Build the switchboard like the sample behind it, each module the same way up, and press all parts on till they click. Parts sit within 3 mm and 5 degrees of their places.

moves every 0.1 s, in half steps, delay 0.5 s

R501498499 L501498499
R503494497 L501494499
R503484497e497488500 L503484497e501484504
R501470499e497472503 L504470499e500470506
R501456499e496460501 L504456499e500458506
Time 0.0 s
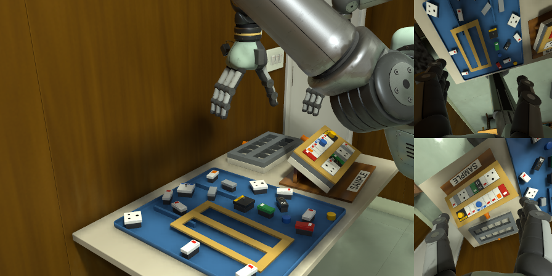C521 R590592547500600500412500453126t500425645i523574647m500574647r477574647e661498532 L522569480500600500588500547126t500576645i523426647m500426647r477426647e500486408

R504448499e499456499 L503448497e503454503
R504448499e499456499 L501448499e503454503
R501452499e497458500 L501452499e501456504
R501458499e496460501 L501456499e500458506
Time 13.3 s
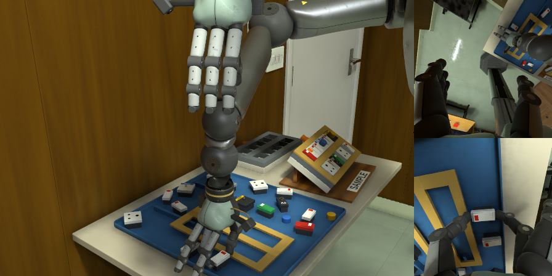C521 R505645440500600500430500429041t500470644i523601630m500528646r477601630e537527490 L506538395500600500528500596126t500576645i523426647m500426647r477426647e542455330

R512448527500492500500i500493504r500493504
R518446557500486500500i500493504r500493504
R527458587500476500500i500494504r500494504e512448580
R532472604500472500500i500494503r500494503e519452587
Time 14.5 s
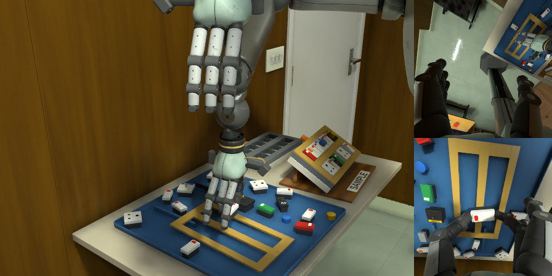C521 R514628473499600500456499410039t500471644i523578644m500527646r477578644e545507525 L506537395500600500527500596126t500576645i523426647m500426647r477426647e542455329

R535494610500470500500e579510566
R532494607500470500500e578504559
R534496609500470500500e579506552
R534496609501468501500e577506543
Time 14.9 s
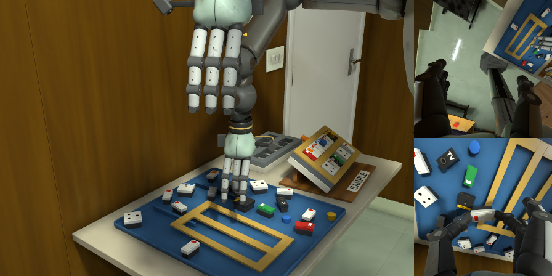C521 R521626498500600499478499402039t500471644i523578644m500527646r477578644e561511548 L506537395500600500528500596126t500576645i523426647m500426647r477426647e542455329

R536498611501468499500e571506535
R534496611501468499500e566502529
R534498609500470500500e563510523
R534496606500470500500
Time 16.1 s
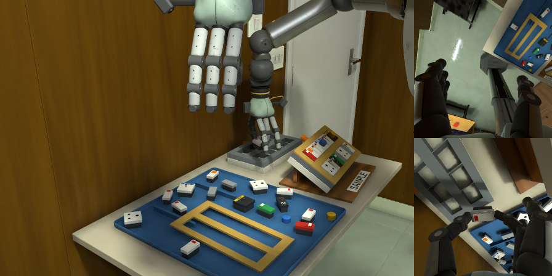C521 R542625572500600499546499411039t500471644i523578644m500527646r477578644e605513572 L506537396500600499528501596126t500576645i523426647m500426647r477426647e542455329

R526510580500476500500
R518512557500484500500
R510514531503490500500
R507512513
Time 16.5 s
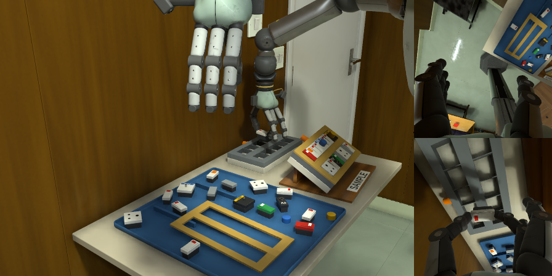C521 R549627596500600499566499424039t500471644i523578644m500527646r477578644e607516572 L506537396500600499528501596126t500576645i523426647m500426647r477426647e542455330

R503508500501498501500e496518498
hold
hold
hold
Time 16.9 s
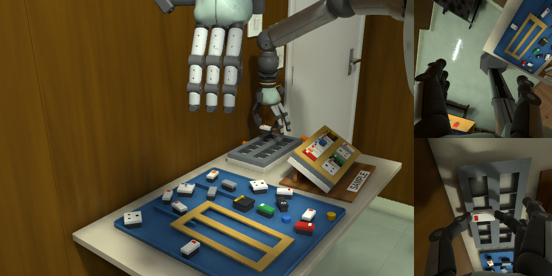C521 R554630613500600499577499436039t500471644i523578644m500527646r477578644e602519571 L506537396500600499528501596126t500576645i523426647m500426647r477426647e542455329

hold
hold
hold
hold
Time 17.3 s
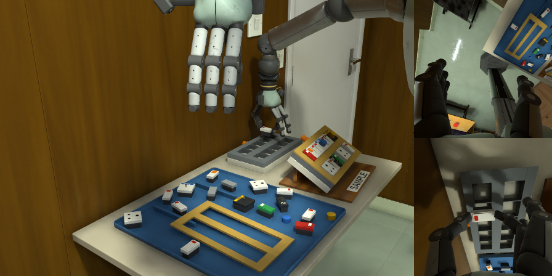C521 R554632614500600499578500437039t500471644i523578644m500527646r477578644e603521571 L506537396500600499527501596126t500576645i523426647m500426647r477426647e542455329

R502496493
hold
hold
hold
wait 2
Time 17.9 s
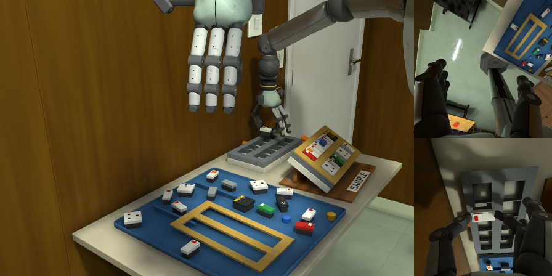C521 R554632614500600500578500437039t500471644i523578644m500527646r477578644e603521571 L506537396500600499527501596126t500576645i523426647m500426647r477426647e542455329

R500504497500504500500
R500510497500506500500
R502514496
R501512499
R501510499
R503508497
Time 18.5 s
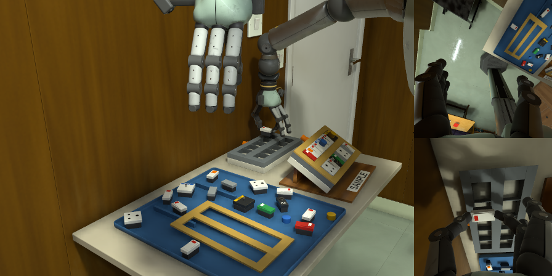C521 R554632613500600500577500436039t500471644i523578644m500527646r477578644e603521571 L506537396500600499528501596126t500576645i523426647m500426647r477426647e542455329

R503508497
R501510499
R501512499
R500512497
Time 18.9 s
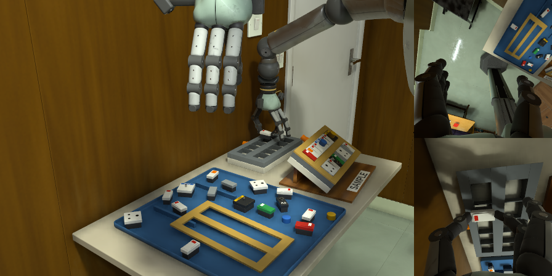C521 R554635613500600499576500435039t500471644i523578644m500527646r477578644e601523570 L506537396500600499528501596126t500576645i523426647m500426647r477426647e542455329

hold
hold
R503502497
hold
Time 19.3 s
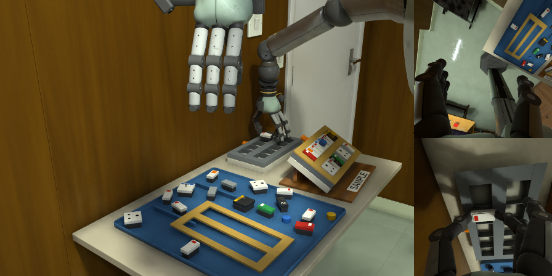C521 R554638614500600500576500435039t500471644i523578644m500527646r477578644e600524570 L506537396500600499528501596126t500576645i523426647m500426647r477426647e542455329

Rt500515496m500479494
R503500497t500505499m500492499
R503498497t500499500m500500501
Rm500500499
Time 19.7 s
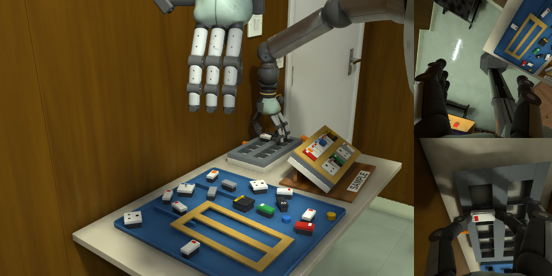C521 R554638613500600500576500435038t500471644i523578644m500527646r477578644e600525570 L506537396500600499528501596126t500576645i523426647m500426647r477426647e542455330

R501496499t500499500m500500499
Rt500499500m500500499
R503494497t500497500i500503499m500502500r500503499
R503482497
R503472497
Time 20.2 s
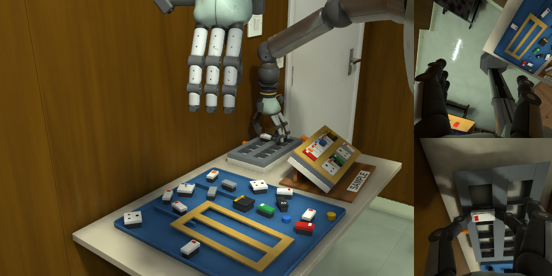C521 R554638613500600499576500435042t500469644i523578644m500529646r477578644e600525570 L506537396500600499528501596126t500576645i523426647m500426647r477426647e542455330

R502470496t500499500i500506497r500506497
R502474496i500513493r500513493
R501484499i500516490m500501501r500516490
Ri500514490r500514490
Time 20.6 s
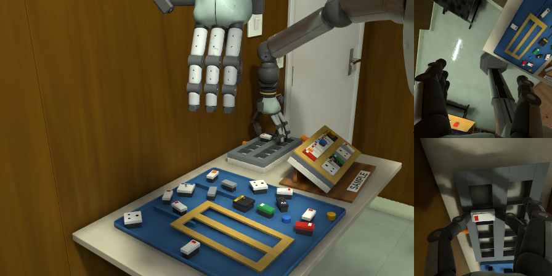C521 R554637614500600499576500435046t500467644i523580644m500531646r477580644e601524570 L506537396500600499527501596126t500576645i523426647m500426647r477426647e542455329

Rt500499501i500510492r500510492
hold
Rt500501501i500504497m500498500r500504497
R502496496501500501500t500505500m500495500
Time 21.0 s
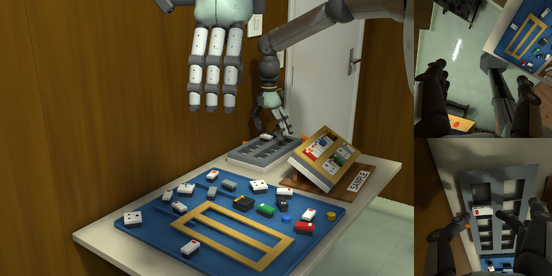C521 R554632614500600500576500435047t500467644i523592638m500532646r477592638e603521571 L506537396500600499527501596126t500576645i523426647m500426647r477426647e542455329

R503496494504498504500t500509500m500491500
R503498494504498504500t500511500m500489500
R503498497504500504500t500512500m500489500
R502498496504500504500t500503499m500496499
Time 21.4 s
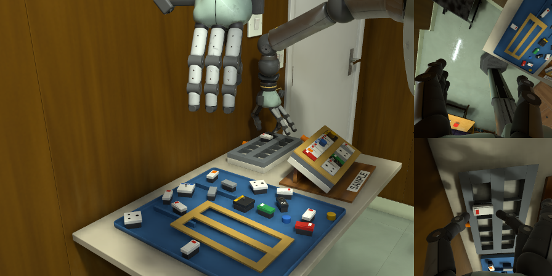C521 R554632614500600499576500435048t500466645i523602630m500532647r477602630e602521571 L506537396500600499528501596126t500576645i523426647m500426647r477426647e542455329

R503498494504498504500t500507498i500497502m500490497r500497502
Rt500503500i500500499m500498500r500500499
R500498497t500501500i500501499m500499500r500501499
Rt500504499i500499501m500496499r500499501
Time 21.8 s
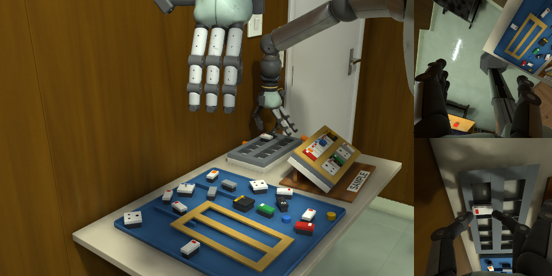C521 R554632613497600502577504436027t500476645i523603629m500521647r477603629e607521572 L506537396500600499528501596126t500576645i523426647m500426647r477426647e542455329

R503500497t500501501i500501499m500500501r500501499
Rt500502500i500500501m500498500r500500501
R503500497t500499501i500502499m500502501r500502499
R501506499t500500501
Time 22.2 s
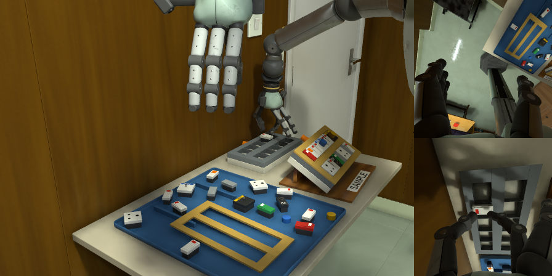C521 R554632613495600504577506437018t500480644i523602630m500516646r477602630e609520572 L506537396500600499528501596126t500576645i523426647m500426647r477426647e542455329

R500516497
R500524497
R500528497i500501499r500501499
R500528494t500500499
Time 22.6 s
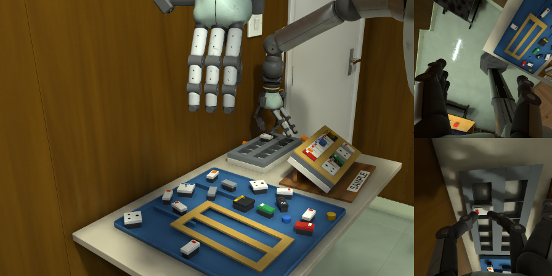C521 R554633613495600504577506437015t500482645i523602629m500515646r477602629e609521572 L506537396500600499527501596126t500576645i523426647m500426647r477426647e542455329

R500522497500500500500m500502502
Rt500502500m500502502
Rt500505499i500500499m500497500r500500499
R500520497t500508498i500497502m500493499r500497502
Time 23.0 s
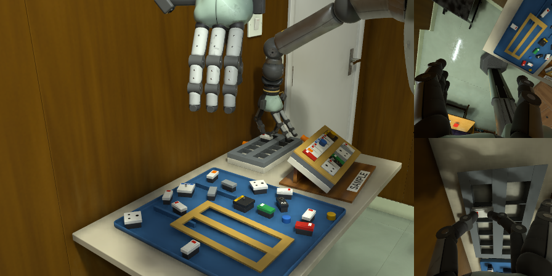C521 R554636613495600504577507437016t500481645i523601630m500515645r477601630e607523572 L506537395500600500528500596126t500576645i523426647m500426647r477426647e542455330

Rt500510497i500494505m500490497r500494505
R502516496t500509498m500491498
R504492496t500501500i500502499m500500501r500502499
R506466489t500487502i500504497m500516504r500504497
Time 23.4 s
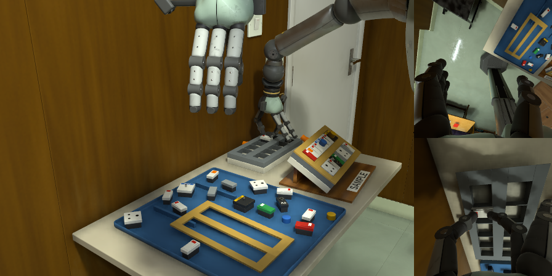C521 R554637613495600505577507436017t500481645i523601631m500516644r477601631e607523572 L506538395500600500528500596126t500576645i523426647m500426647r477426647e542455330

R493458463499508499500t500481502i500504496m500524504r500504496
R478462433500518500500t500481501i500506495m500521502r500506495
R466474408499524499500e497486500
R459484396499528499500i500507494r500507494e483492500
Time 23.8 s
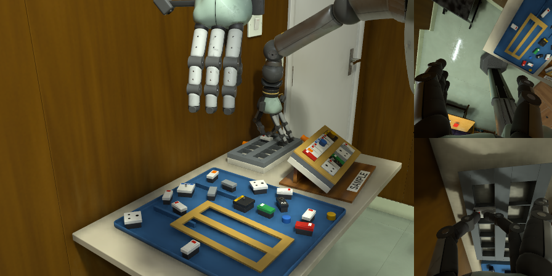C521 R554636613494600505577507437005t500485643i523594636m500508643r477594636e607523572 L506538396500600499527501596126t500576645i523426647m500426647r477426647e542455330

R454490390499530499500t500497500i500503497m500502500r500503497e473500498
R455494394499530499500e465502495
R455494391499530499500
R458494391499530499500i500501499r500501499
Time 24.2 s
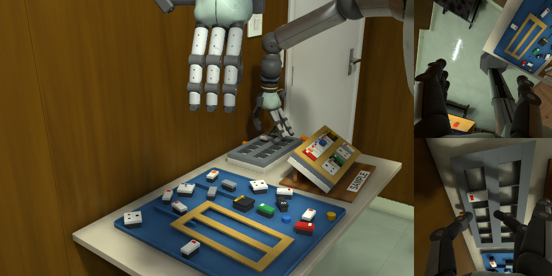C521 R550629601495600504569506428046t500468645i523599632m500531646r477599632e611519573 L506537396500600499527501596126t500576645i523426647m500426647r477426647e542455329

R457494390499530499500
R456494393499530499500
R457496390497532500500e433508478
R455496391499530501500e427508472
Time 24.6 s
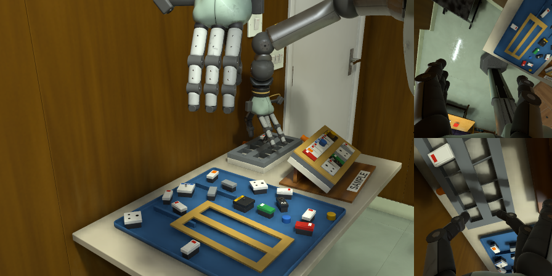C521 R539628577497600505551505414050t500465645i523602630m500533646r477602630e605519572 L506537396500600499527501596126t500576645i523426647m500426647r477426647e542455330

R455496391500530500500e425514467
R459500393499530499500e426516462
R458500391497530500500e422516455
R455498391499532501500
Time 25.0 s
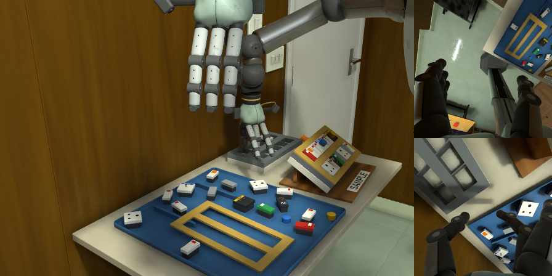C521 R530627553499600504530504405050t500465645i523602629m500533646r477602629e593521568 L506537396500600499528501596126t500576645i523426647m500426647r477426647e542455330

R456498393499530501500
R457500390497530500500
R457502390497532500500e423504430
R458502394499530501500e427498426
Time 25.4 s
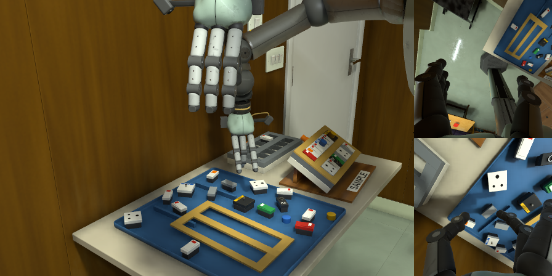C521 R520627529500600503507503400050t500465645i523602629m500533646r477602629e577523560 L506537396500600499528501596126t500576645i523426647m500426647r477426647e542455329

R455500394499530501500e432504419
R458502391499530501500e439510415
R459504396499530501500e442500409
R458506394499530501500e448506401
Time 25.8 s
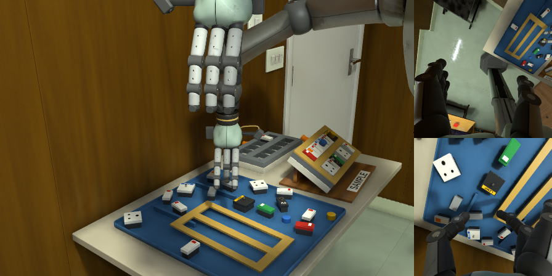C521 R510628505501600502483502401050t500465645i523602629m500533646r477602629e561526546 L506538396500600499528501596126t500576645i523426647m500426647r477426647e542455329

R456506393499530501500e456516395
R459510396499530501500
R466514408500526503500
R474514428500520503500
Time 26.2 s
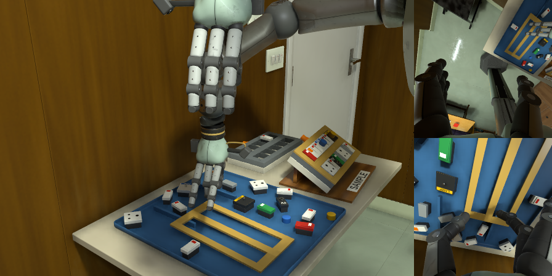C521 R500629481501600501461501408050t500465645i523602629m500533646r477602629e547527527 L506538395500600499528500596126t500576645i523426647m500426647r477426647e542455329

R483516456499512501500
R492516480499506501500
R500512494
hold
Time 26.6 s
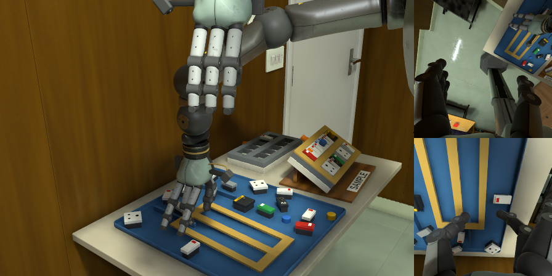C521 R491631458500600500442501419050t500465645i523602629m500533646r477602629e539531505 L506538395500600499527500596126t500576645i523426647m500426647r477426647e542455329

R501500501
hold
hold
R504498502
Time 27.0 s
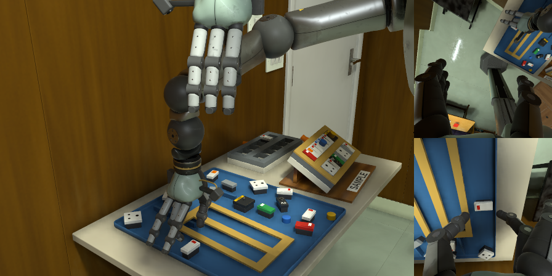C521 R488635451500600500437500423050t500465645i523602629m500533646r477602629e539534496 L506538395500600500528500596126t500576645i523426647m500426647r477426647e542455330

hold
hold
hold
hold
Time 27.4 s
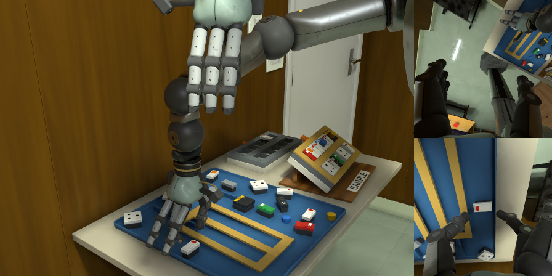C521 R488635451500600500437500422050t500465645i523602629m500533646r477602629e539534496 L506538395500600500528500596126t500576645i523426647m500426647r477426647e542455329

hold
hold
R503498503
R505500506
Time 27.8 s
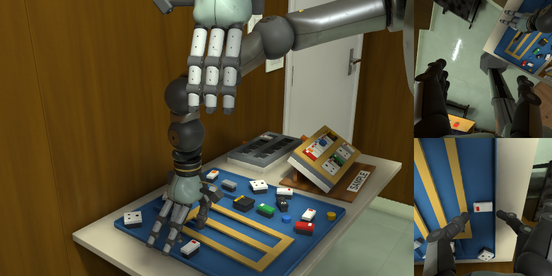C521 R488635451500600500437500422050t500465645i523602629m500533646r477602629e539534496 L506538395500600500528500596126t500576645i523426647m500426647r477426647e542455329

hold
R503498503
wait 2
R503512500500502500500
R500528500
R501534501499502501500
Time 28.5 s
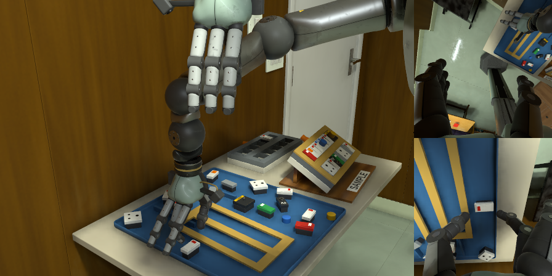C521 R488635452500600500437500422050t500465645i523602629m500533646r477602629e539534497 L506538395500600500527500596126t500576645i523426647m500426647r477426647e542455329

R503532503
R503524503
R503512500
hold
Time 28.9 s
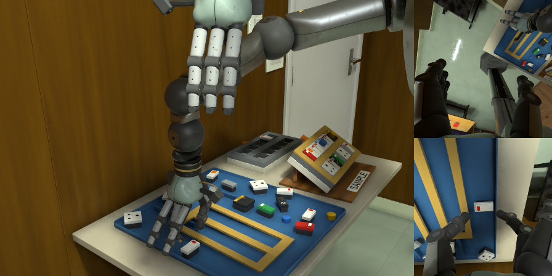C521 R488637452500600500436500423050t500465645i523602629m500533646r477602629e539536495 L506538395500600500528500596126t500576645i523426647m500426647r477426647e542455329

hold
hold
Rt500503500m500497500
Rt500505500m500495500
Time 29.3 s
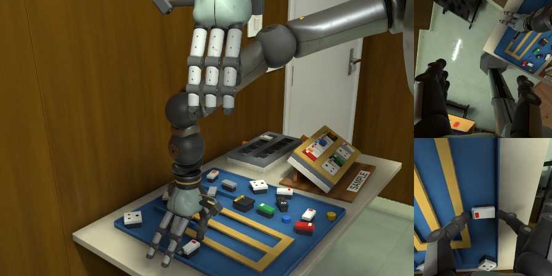C521 R488644452500600499436499423050t500465645i523602629m500533646r477602629e540539493 L506538395500600500527500596126t500576645i523426647m500426647r477426647e542455329

hold
Rt500505500m500495500
Rt500504499i500499501m500494499r500499501
Rt500511497i500495504m500483495r500495504
Rt500517495i500494505m500473491r500494505
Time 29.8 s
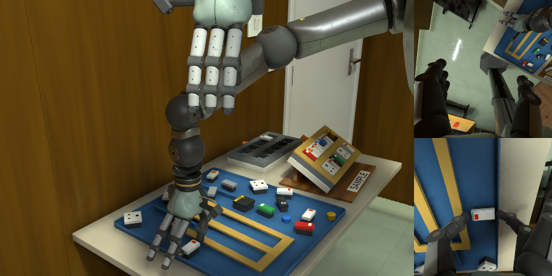C521 R488644452499600499436499423046t500467645i523602629m500531646r477602629e540539493 L506538395500600500528500596126t500576645i523426647m500426647r477426647e542455329

Rt500519494i500494505m500472490r500494505
R504490502t500520494i500494505m500471490r500494505
R504476502i500494505r500494505
R508460512500498500500i500493505r500493505
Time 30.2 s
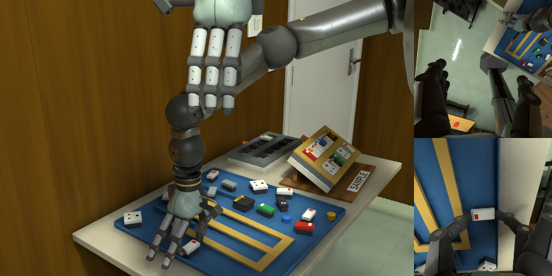C521 R488644452499600499436499423040t500470645i523601630m500528646r477601630e540539493 L506538395500600500528500596126t500576645i523426647m500426647r477426647e542455329

R515446527501494499500i500493504r500493504
R522446556500486500500e501462568
R536456585500476500500i500494503r500494503e514462597
R545470603500470500500i500493504r500493504e527470607
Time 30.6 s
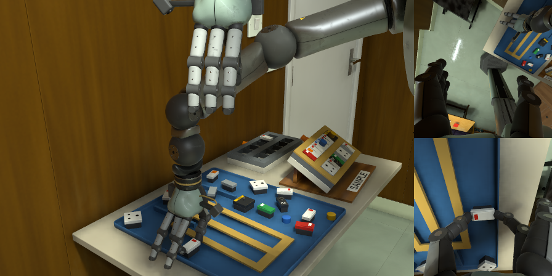C521 R488642452499600499436499423039t500471644i523594636m500527646r477594636e540538494 L506538395500600500528500596126t500576645i523426647m500426647r477426647e542455329

R548478609500470500500e535472604
R546482610499470499500i500494503r500494503
R546486607500468497500
R546488607501468499500
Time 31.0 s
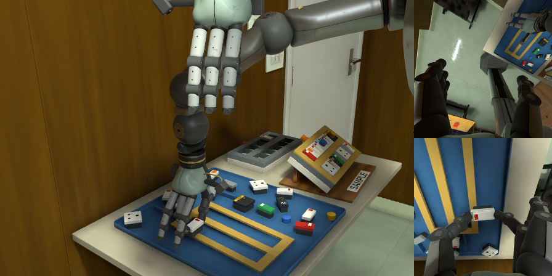C521 R492632463499600500444499417039t500471644i523586641m500527646r477586641e541531510 L506538395500600500527500596126t500576645i523426647m500426647r477426647e542455329

R548490609501468499500
R545490609500470500500
R545494606500470500500e559478563
R548494612500468500500e561476558
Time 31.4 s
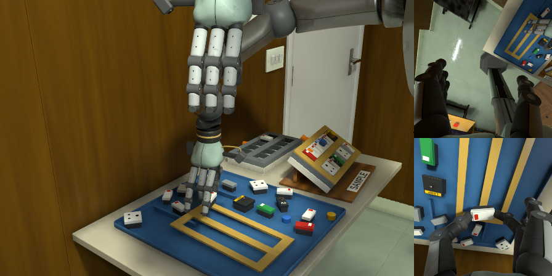C521 R502628487499600499466499406039t500471644i523579645m500527646r477579645e550525533 L506537396500600500528500596126t500576645i523426647m500426647r477426647e542455329

R546494607500470500500
R545494606500470500500
R545496606501468499500
R545496606501470499500
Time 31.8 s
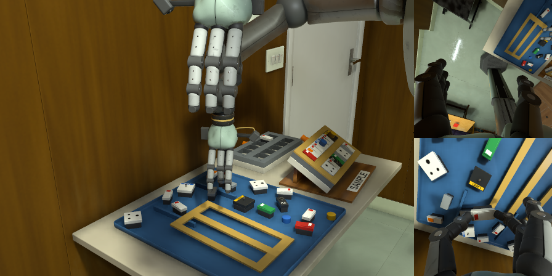C521 R511626511500600500489500401039t500471644i523579645m500527646r477579645e564520550 L506537395500600500527500596126t500576645i523426647m500426647r477426647e542455329

R546496607500470500500e560488531
R546498607500468500500e554486526
R546498607500468500500e552490520
R546500607500468500500e546494517
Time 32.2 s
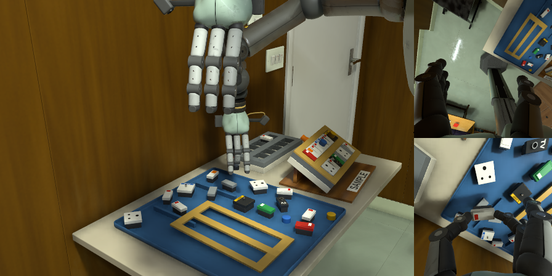C521 R521625535500600500513500401039t500471644i523579645m500527646r477579645e579517562 L506537396500600499527500596126t500576645i523426647m500426647r477426647e542455329

R545500606501468501500e541496517
R546502607503468500500e532498511
R545502606501468501500e527504508 Le496500501
R544504602500468500500e520514503
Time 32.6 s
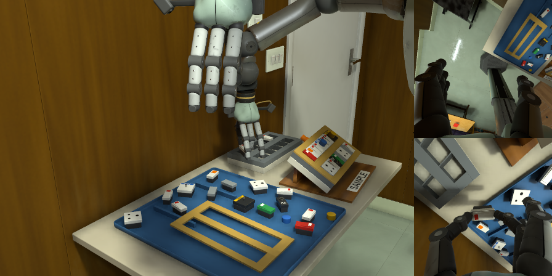C521 R530625559500600499536499407039t500471644i523579645m500527646r477579645e593514568 L506538396500600499528500596126t500576645i523426647m500426647r477426647e542455329

R546506605500468500500
R540506592501472501500
R534508580503476500500e494520497
R525512559503482500500e486520497
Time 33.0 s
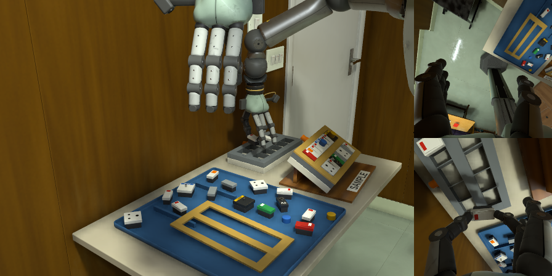C521 R540626583500600500557500418039t500471644i523579645m500527646r477579645e602514571 L506537396500600499528500596126t500576645i523426647m500426647r477426647e542455329

R516516532500490500500
R507512513500494500500
R504508502
hold
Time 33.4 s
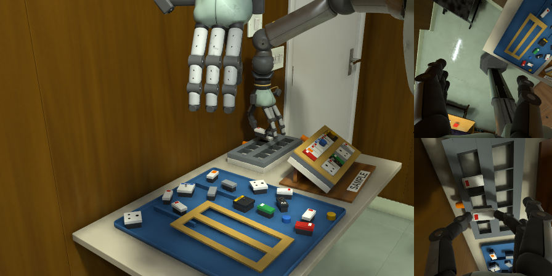C521 R548628605500600500573500432039t500471644i523579645m500527646r477579645e603517571 L506537396500600499528501596126t500576645i523426647m500426647r477426647e542455329

R500498497
hold
hold
hold
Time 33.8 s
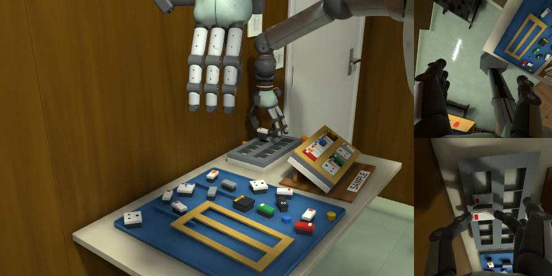C521 R550631610500600500577500436039t500471644i523579645m500527646r477579645e601519571 L506537396500600499528501596126t500576645i523426647m500426647r477426647e542455329

hold
hold
R500496494
hold
R502496496
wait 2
